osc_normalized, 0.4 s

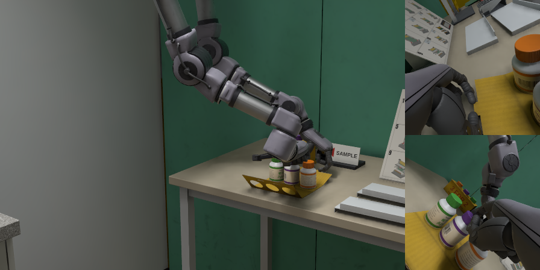R 394 15 63, 16 45 -88, -4 89 45, 0, tips 33 78 94, 27 112 118, 5 40 64, -11 37 59, -27 36 54. L 441 159 17, -5 -13 -99, -99 11 3, 5, tips 15 -31 108, 22 -58 110, 5 -44 68, -12 -41 61, -27 -39 55. Base. Camera 717 -1825 676, -31 92 -26, 95 31 -2

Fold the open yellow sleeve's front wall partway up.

[0.000, 0.000, 0.000, 0.000, 0.000, 0.000, 1.00, 0.000, 0.000, 0.000, 0.000, -0.008, 0.014, 0.000, 0.000, 0.000, 0.000, 0.000, 0.000, 0.000, 0.000, 0.000, -0.031, -0.080, 0.143, -0.157, 0.060, 0.002, 1.00, 0.000, 0.000, 0.000, 0.000, 0.009, 0.003, 0.000, 0.000, 0.000, -0.001, 0.002, 0.001, 0.000, 0.000, 0.000, 0.000, 0.000, 0.000]
